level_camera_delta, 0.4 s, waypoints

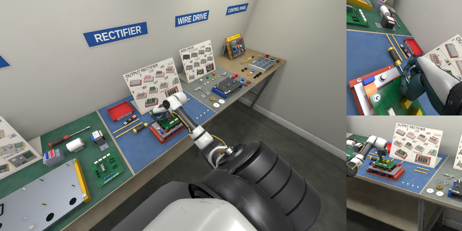R -92 616 515, -7 100 2, -95 -7 29, 1, tips 17 34 106, 21 56 108, 6 44 63, -10 41 57, -22 41 52. Base. Head -39 48. Camera 698, 0 75 67, 100 0 0

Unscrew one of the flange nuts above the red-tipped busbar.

R499501500500462502499t502513493i499488492m500500500r499501499l500501499 B500500500
